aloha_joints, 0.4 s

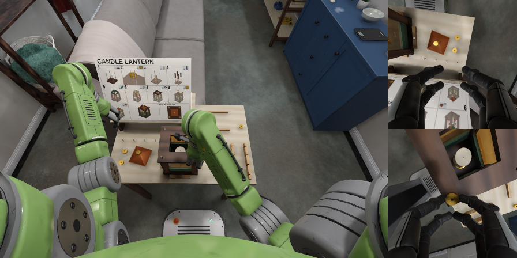R joints -35 -34 68 84 105 164 165, 340 -18 1011, 0 -1 -100, 91 -41 0, 23, tips 18 -19 147, 18 20 147, -18 8 143, -18 -7 143. L joints 21 -11 78 45 121 147 14, 484 356 1045, 0 0 -100, -8 100 0, 34, tips 18 26 147, 18 -25 147, -18 -25 147, -18 25 147. Torso joints 827. Base. Camera 99 1 1657, 50 0 -87, 0 -100 0
[0.372, -0.193, 1.367, 0.781, 2.106, 2.562, 0.245, 0.27, 0.018, 0.026, 0.147, 0.018, -0.025, 0.147, -0.018, -0.025, 0.147, -0.018, 0.025, 0.147, -0.614, -0.595, 1.187, 1.458, 1.840, 2.857, 2.877, 0.18, 0.018, -0.019, 0.147, 0.018, 0.020, 0.147, -0.018, 0.008, 0.143, -0.018, -0.007, 0.143, 0.827, 0.000, 0.000, 0.000]

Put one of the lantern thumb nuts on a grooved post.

[0.413, -0.170, 0.994, 0.997, 2.301, 2.292, 0.651, 0.28, 0.018, 0.026, 0.147, 0.018, -0.025, 0.147, -0.018, -0.025, 0.147, -0.018, 0.026, 0.147, -0.533, -0.589, 1.440, 1.202, 1.822, 2.875, 2.754, 0.26, 0.018, -0.025, 0.146, 0.018, 0.024, 0.146, -0.018, 0.021, 0.145, -0.018, -0.021, 0.146, 0.827, 0.000, 0.000, 0.000]
